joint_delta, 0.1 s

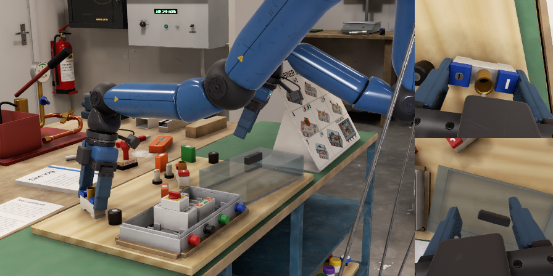R joints -18 -7 126 1 -97 2, 437 -99 163, 36 13 -92, 27 -96 -2, 65. L joints -4 34 53 -12 -81 68, 648 225 52, 10 19 -98, 89 -45 0, 81. Torso joints 745. Base. Camera -200 1155 498, 49 -83 -25, -86 -51 -1

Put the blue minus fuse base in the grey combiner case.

L500498508501495496490 B500500500
